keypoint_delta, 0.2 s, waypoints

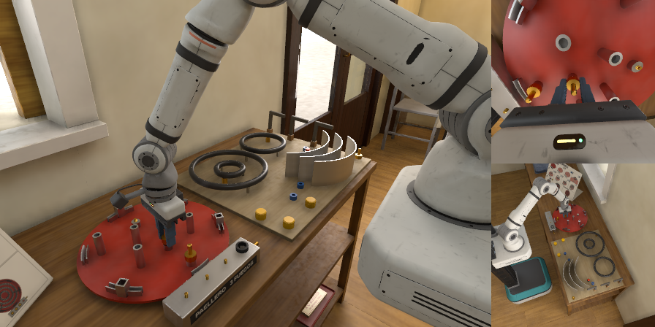R -183 483 563, -2 100 4, -70 -4 72, 24. Base. Camera 535, 0 46 89, 100 0 0

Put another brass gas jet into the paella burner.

R501499499472500514524501490 B500500500
